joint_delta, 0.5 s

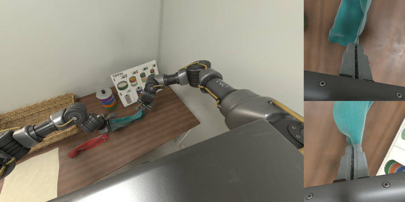R joints 73 19 -104 86 -54 -21 17, 546 -98 135, 20 17 -96, 69 68 26, 2. L joints 56 31 -81 110 -71 -45 66, 475 138 163, 33 -18 -93, -95 -6 -32, 2. Torso joints 927. Base. Camera 120 -23 814, 56 -19 -81, -32 -95 0

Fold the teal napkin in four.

R520527532580481425662502 L545524508553488479580502 T501
